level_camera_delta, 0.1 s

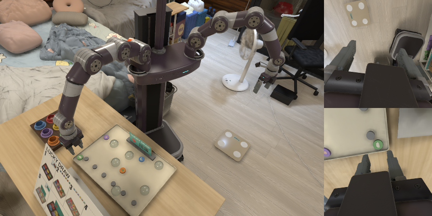R -372 926 566, 0 100 1, -62 1 -78, 39. L 685 830 990, 0 100 0, -88 0 -48, 94. Base. Camera 1023, 5 73 69, 100 -7 0

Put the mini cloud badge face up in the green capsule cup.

R499536501499501501500 L500500500
